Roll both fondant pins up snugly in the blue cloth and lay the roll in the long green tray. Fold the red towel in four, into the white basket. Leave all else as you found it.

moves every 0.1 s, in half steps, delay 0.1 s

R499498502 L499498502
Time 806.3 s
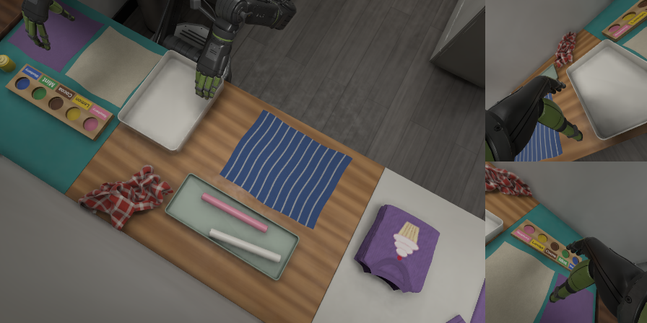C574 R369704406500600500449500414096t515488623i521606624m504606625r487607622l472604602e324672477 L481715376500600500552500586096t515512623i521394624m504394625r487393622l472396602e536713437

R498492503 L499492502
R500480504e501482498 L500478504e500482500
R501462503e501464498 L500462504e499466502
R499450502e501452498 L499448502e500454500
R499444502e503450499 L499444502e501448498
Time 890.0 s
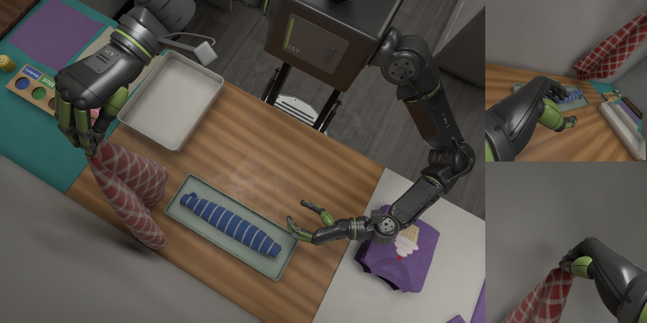C574 R452608284469573439447434447000t514549624i522554627m504550627r488547622l472549610e453623390 L544718274430531564567500574045t515483625i521424625m504423625r487423622l472421609e652708311

R568414522486484512500
R571420521486484512500
R574430520487486511500
R572438519488488509500
R569446520489490507500
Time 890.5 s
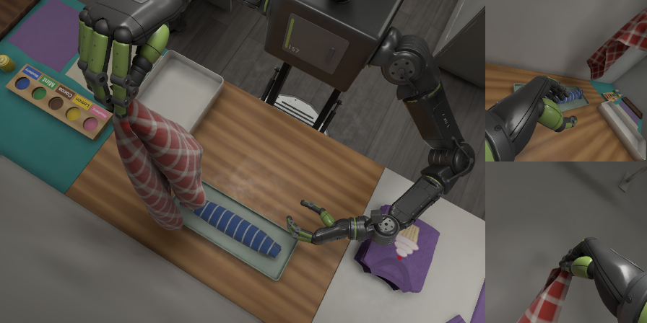C574 R473583288471560425463421451000t514549624i522554627m504551627r488547622l472549610e460614392 L544718274430531564567500574045t515483625i521424625m504423625r487423622l472421609e652708311

R565454520489490507500
R559460519491490507500
R554466515492492505500
R545470515492494505500
R538476513494494503500
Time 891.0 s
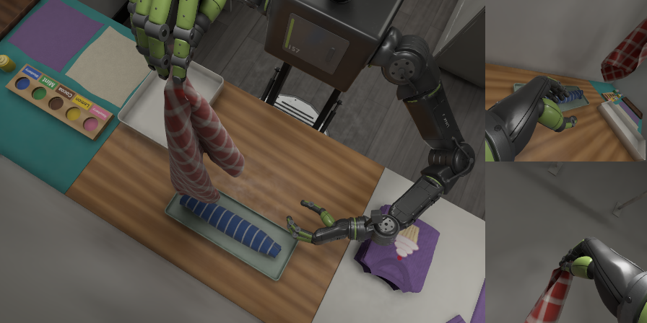C574 R489572292474552419472415455000t514549624i522554627m504551627r488547622l472549610e466609392 L544718274430531564567500574045t515483625i521424625m504423625r487423622l472421609e652708311

R531482511496496502500
R524486510496498502500
R518490508
R514494508
hold
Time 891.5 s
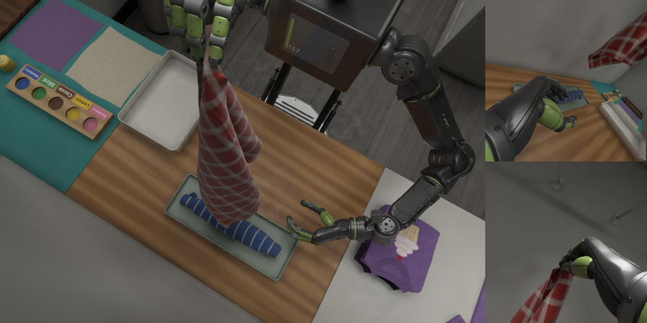C574 R496568294475549417475414457000t514549624i522554627m504551627r488547622l472549610e468608392 L544718274430531564567500574045t515483625i521424625m504423625r487423622l472421609e652708311

hold
hold
hold
hold
R497498505
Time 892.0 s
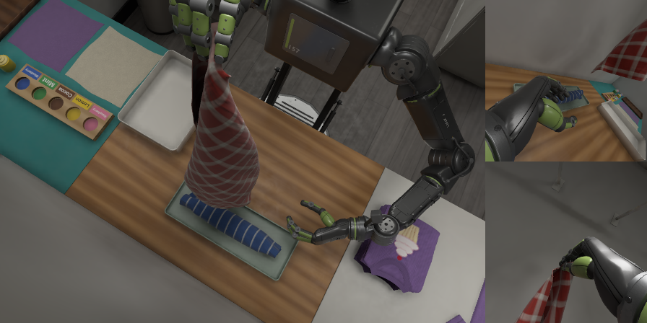C574 R497568294475549417474414457000t514549624i522554627m504551627r488547622l472549610e469607391 L544718274430531564567500574045t515483625i521424625m504423625r487423622l472421609e652708311

R496498507
hold
hold
hold
hold
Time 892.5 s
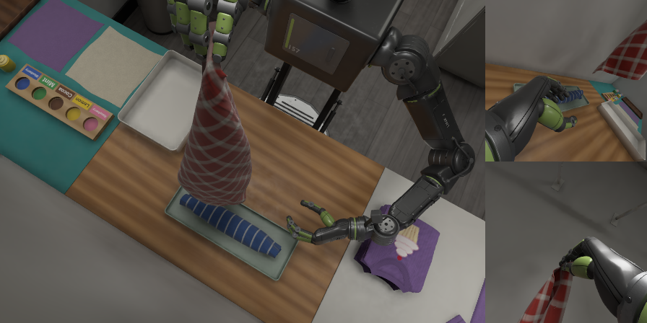C574 R497568294475549417474414457000t514549624i522554627m504551627r488547622l472549610e468607392 L544718274430531564567500574045t515483625i521424625m504423625r487423622l472421609e652708311

hold
hold
hold
hold
hold
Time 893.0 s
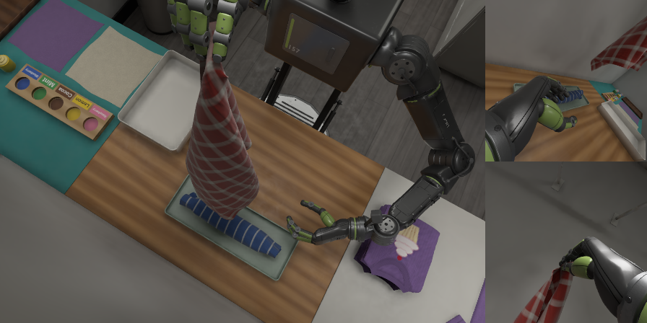C574 R497568294475549417474414457000t514549624i522554627m504551627r488547622l472549610e468607392 L544718274430531564567500574045t515483625i521424625m504423625r487423622l472421609e652708311

hold
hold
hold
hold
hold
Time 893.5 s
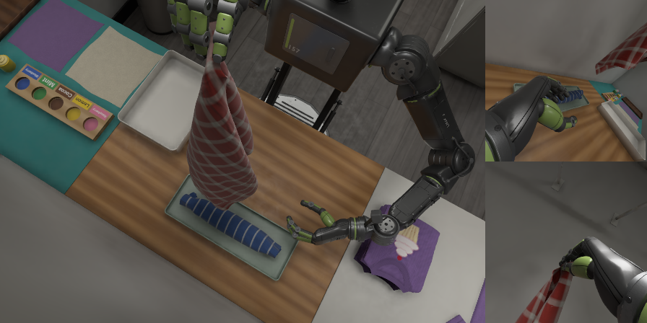C574 R497568294475549417474414457000t514549624i522554627m504551627r488547622l472549610e468607392 L544718274430531564567500574045t515483625i521424625m504423625r487423622l472421609e652708311

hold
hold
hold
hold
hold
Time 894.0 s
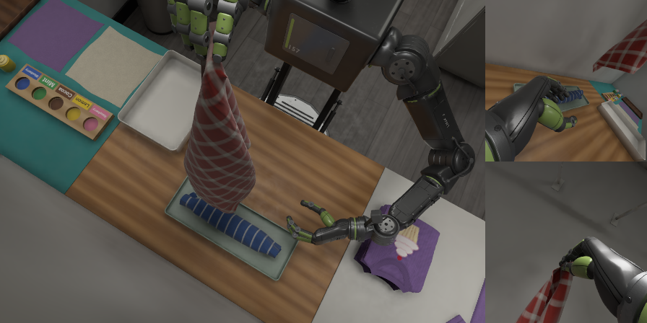C574 R497568294475549417474414457000t514549624i522554627m504551627r488547622l472549610e468607392 L544718274430531564567500574045t515483625i521424625m504423625r487423622l472421609e652708311

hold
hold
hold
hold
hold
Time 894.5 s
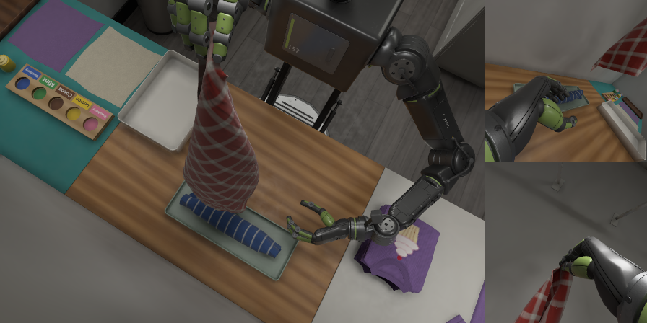C574 R497568294475549417474414457000t514549624i522554627m504551627r488547622l472549610e468607392 L544718274430531564567500574045t515483625i521424625m504423625r487423622l472421609e652708311

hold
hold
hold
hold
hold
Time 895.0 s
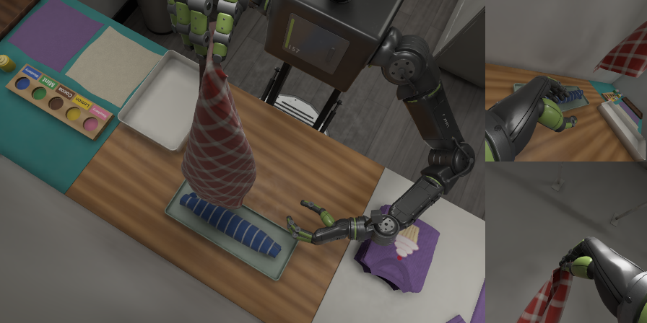C574 R497568294475549417474414457000t514549624i522554627m504551627r488547622l472549610e468607392 L544718274430531564567500574045t515483625i521424625m504423625r487423622l472421609e652708311

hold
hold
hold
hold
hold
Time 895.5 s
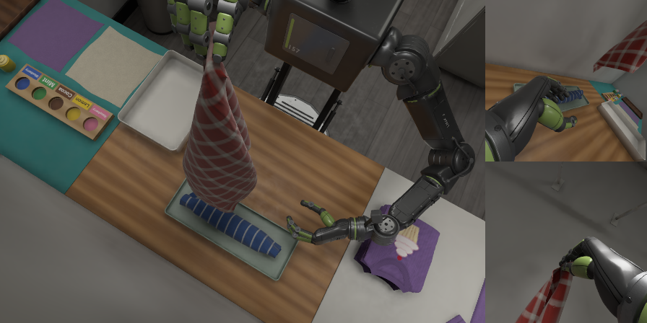C574 R497568294475549417474414457000t514549624i522554627m504551627r488547622l472549610e468607392 L544718274430531564567500574045t515483625i521424625m504423625r487423622l472421609e652708311

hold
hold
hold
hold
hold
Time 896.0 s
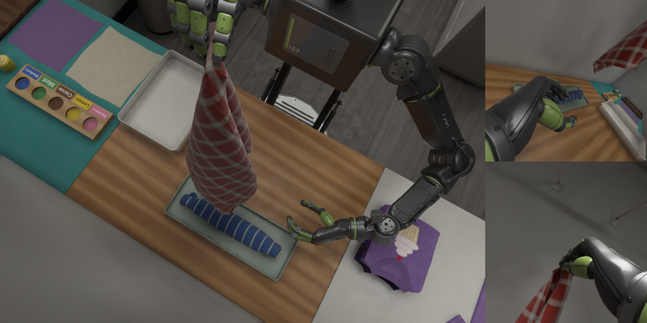C574 R497568294475549417474414457000t514549624i522554627m504551627r488547622l472549610e468607392 L544718274430531564567500574045t515483625i521424625m504423625r487423622l472421609e652708311

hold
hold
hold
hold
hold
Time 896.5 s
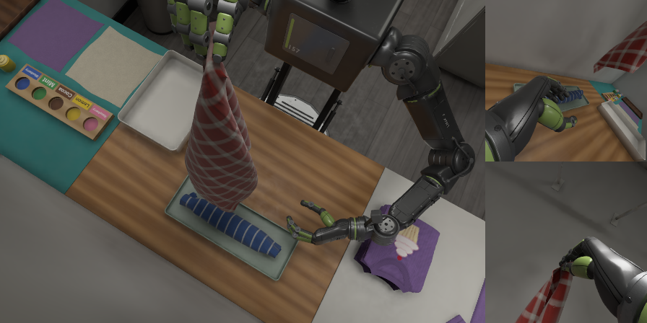C574 R497568294475549417474414457000t514549624i522554627m504551627r488547622l472549610e468607392 L544718274430531564567500574045t515483625i521424625m504423625r487423622l472421609e652708311

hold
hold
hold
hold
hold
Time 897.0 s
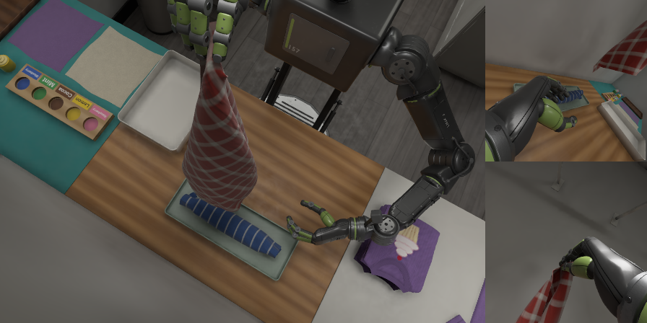C574 R497568294475549417474414457000t514549624i522554627m504551627r488547622l472549610e468607392 L544718274430531564567500574045t515483625i521424625m504423625r487423622l472421609e652708311

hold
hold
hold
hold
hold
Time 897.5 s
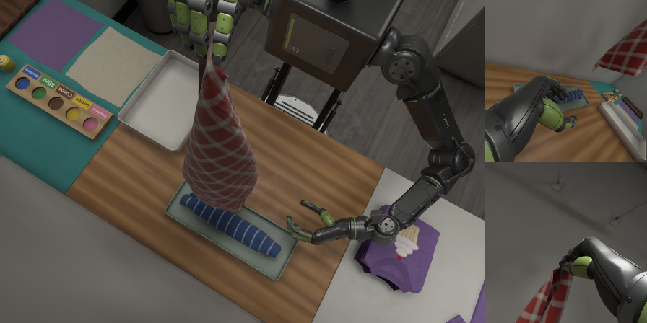C574 R497568294475549417474414457000t514549624i522554627m504551627r488547622l472549610e468607392 L544718274430531564567500574045t515483625i521424625m504423625r487423622l472421609e652708311

L485496502502496501500t500501500i500499500m500499500l500499500
L467494504502492504500
L446492505505486508500
L429492502505480508500
L420490502506478510500
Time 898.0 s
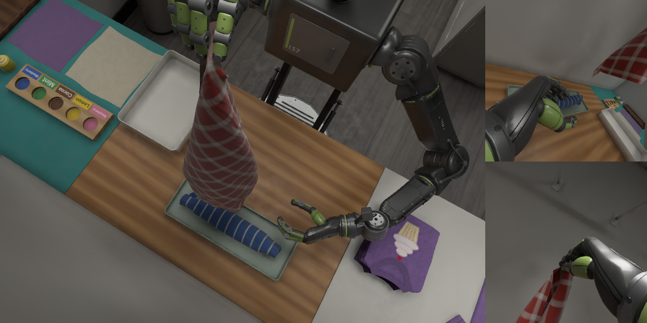C574 R497568294475549417474414457000t514549624i522554627m504551627r488547622l472549610e468607392 L536718274424527559561501579046t515484625i521423625m504422625r487422622l472420609e649710310

L419488503506478510500
L417490502506476510500e462494470
L422490503506476510500
L439492501505482508500e468468460
L455490506503490506500e469496482
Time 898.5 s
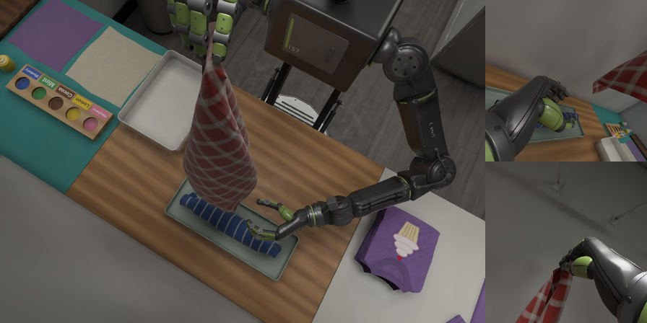C574 R497568294475549417474414457000t514549624i522554627m504551627r488547622l472549610e469607392 L514715273411516543544501590046t515484625i521423625m504422625r487422622l472420609e638710303

L465494505503490506500e462546517
L467496501504488505500e455574536
L463496499502488504500e444578544
L451490501503486506500e424582550
L445484502504484505500e417570551
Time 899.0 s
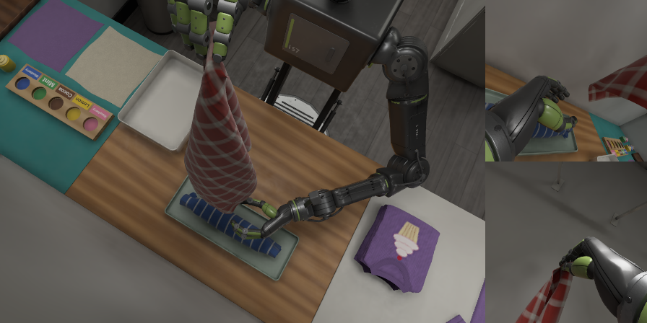C574 R497568294475549417474414457000t514549624i522554627m504551627r488547622l472549610e469607392 L503713273407510536536501593046t515484625i521423625m504422625r487422622l472420609e627721306

L456476504502488504500e431544534
L470468508e451520515
L478464510
L482464508500500500500
L487474506
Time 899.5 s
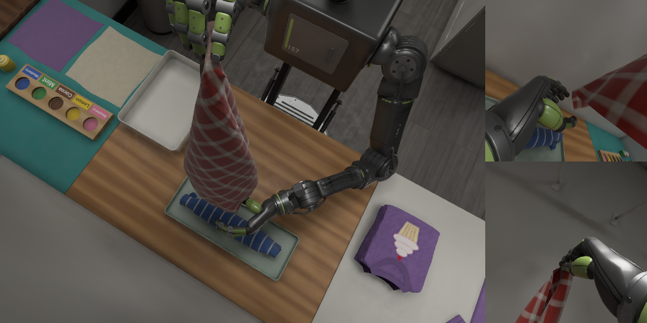C574 R496568294475549417474414457000t514549624i522554627m504551627r488547622l472549610e469607392 L493706274405507530530500596046t515484625i521423625m504422625r487422622l472420609e611731313

L492484505
hold
hold
L499498502
hold
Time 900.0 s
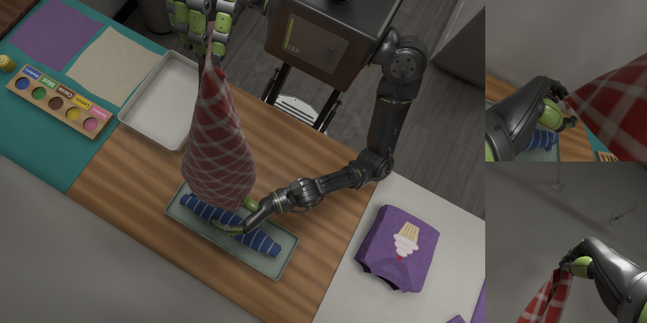C574 R496568294475549417474414457000t514549624i522554627m504551627r488547622l472549610e469607392 L491703275405507530530500596046t515484625i521423625m504422625r487422622l472420609e608731313

hold
hold
hold
Lt500497500i500503500m500502500r500502500l500504500
Lt500494500i500505500m500505500r500505500l500506500
Li500505500l500506500
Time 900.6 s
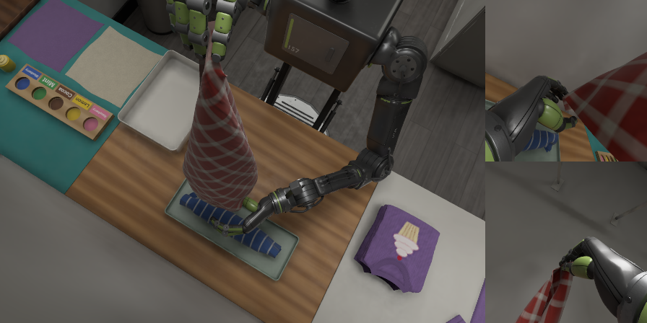C574 R496568294475549417474414457000t514549624i522554627m504551627r488547622l472549610e469607392 L491703275405507530530500595046t515484625i521423625m504423625r487423622l472421609e608731313

Lt500495500i500505500m500505500r500505500l500506500
Lt500496500i500505500m500505500r500505500l500506500
Lt500496500i500505500m500505500r500505500l500505500
Lt500495500i500505500m500505500r500505500l500505500
Lt500495500i500505500m500505500r500505500l500505500
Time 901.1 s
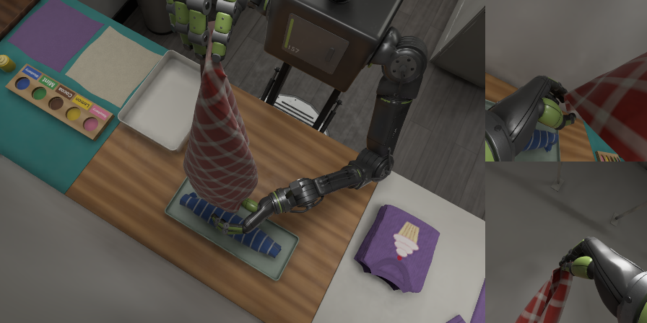C574 R496568294475549417474414457000t514549624i522554627m504551627r488547622l472549610e469607392 L491703275405507530530500595030t515476625i521431625m504431625r487431622l472431609e608731313

Lt500495500i500505500m500505500r500505500l500505500
Lt500495500i500506500m500505500r500505500l500505500
Lt500495500i500506500m500505500r500505500l500505500
Lt500495500i500506500m500505500r500505500l501505500
Lt500495500i500506500m500505500r500505500l501505500
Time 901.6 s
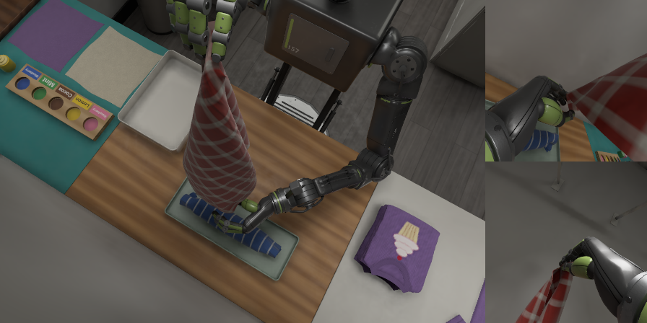C574 R496568294475549417474414457000t514549624i522554627m504551627r488547622l472549610e469607392 L491703275405507530530500595014t515468625i521440626m504439625r487439622l472439609e608731313

Lt500495500i500506500m500505500r500505500l500505500
Lt500495500i500506500m500505500r500505500l500504500
Lt500495500i500505500m500505500r500505500l500504500
Lt500494500i500504499m500505500r500506500l500504500
Lt500494500i500506498m500505500r500506500l500505500
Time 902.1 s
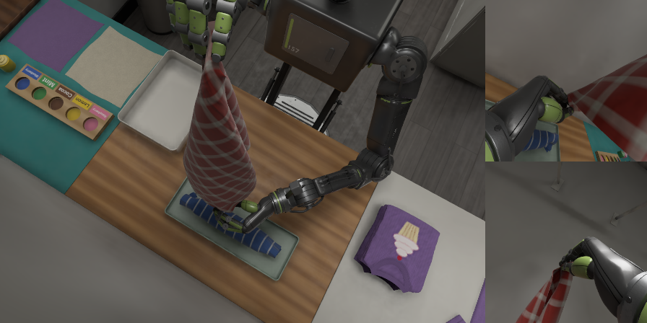C574 R496568294475549417474414457000t514549624i522554627m504551627r488547622l472549610e469607392 L491703275405507530530500595000t515462625i521448626m504446625r487446622l472445609e608731313

Lt500493499m500505500r500506500l500505500
Lt500493499m500505500
Lt501485494i499508497m500503498
Lt503469485i498517492m500507495
Lt506456473i496526487m501511492
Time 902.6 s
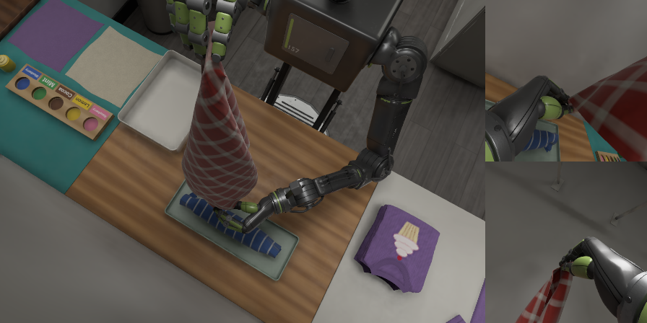C574 R496568294475549417474414457000t514549624i522554627m504551627r488547622l472549610e469607392 L491703275405507530530500595000t515459626i522448626m504452626r487453622l472451609e608731313

Lt507457473
Li499527486m502510494
Lt507461475
hold
hold
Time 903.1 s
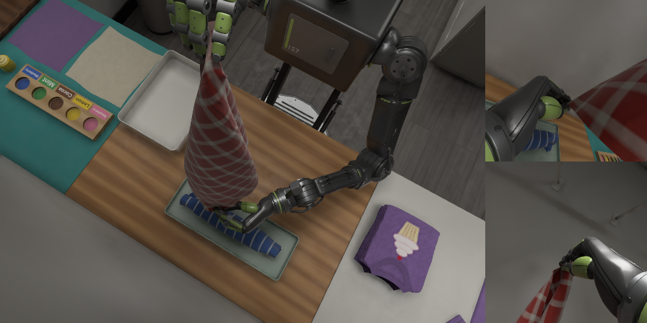C574 R496568294475549417474414457000t514549624i522554627m504551627r488547622l472549610e469607392 L491703275405507530530500595000t514452623i522447626m503454623r487453622l472451609e608731313

hold
hold
hold
hold
hold
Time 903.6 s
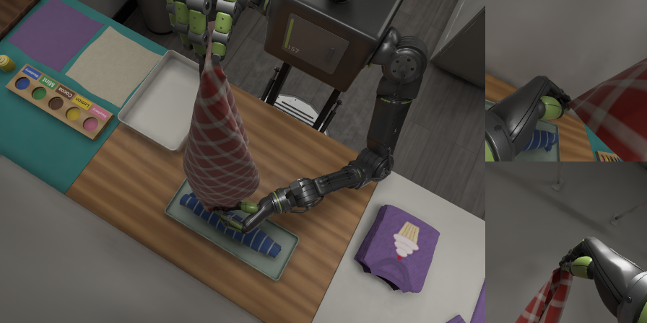C574 R496568294475549417474414457000t514549624i522554627m504551627r488547622l472549610e469607392 L491703275405507530530500595000t514452623i522447626m503455623r487453622l472451609e608731313

hold
hold
hold
hold
Li497526487
Lt506468481i497524489m502505497r500497500l500498501
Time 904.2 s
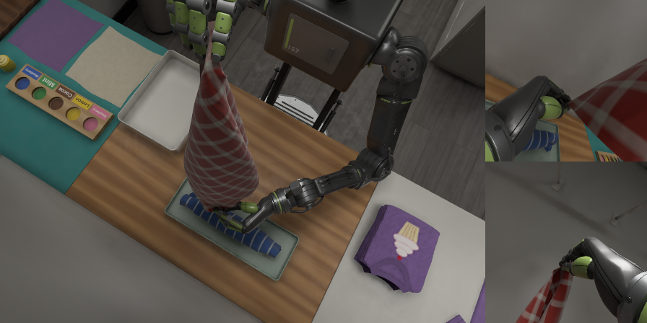C574 R496568294475549417474414457000t514549624i522554627m504551627r488547622l472549610e469607392 L491703275405507530530500595000t514452623i522447626m503455623r487453622l472451609e608731313

Lt503490494i499508496m501495500r500489501l499490501
Lt501514501i500491500m500482503r500485500l499484501
Lt501522502i500486499m500484502r500485500l500483500
Lt501526502i499484499m500489501r501491499
Lt501517501i499490499m501491500r500492500l501493499
